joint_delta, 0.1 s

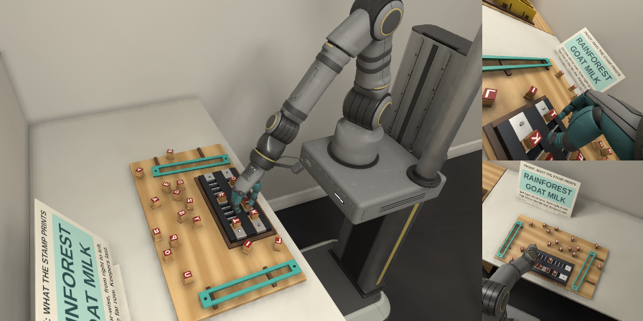R joints -22 10 -15 136 115 6 -120, 438 72 81, 1 -2 -100, 97 25 0, 16, tips 13 20 104, 13 59 105, 5 37 61. Torso joints 581. Base. Camera 732 646 754, -34 -70 -63, -92 40 5

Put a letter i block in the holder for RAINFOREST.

R503579548394186577731501t500499500i500499500m500500501 B500500500
